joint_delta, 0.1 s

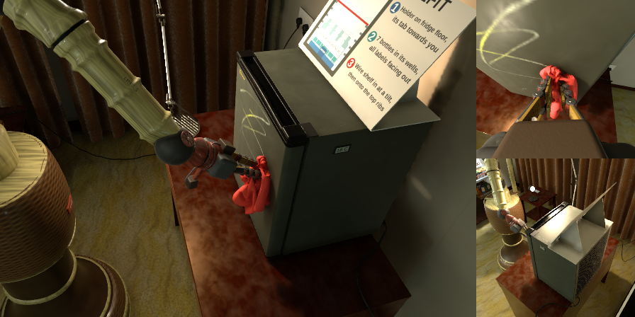R joints 26 26 14 100 -94 -34 58, 747 -170 1078, 71 29 -65, 38 -92 0, 15. Torso joints 266. Base. Camera 561 -840 1780, 15 71 -69, 98 -17 5

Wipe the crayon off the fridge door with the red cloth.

R453468520529562526468494 B500500500
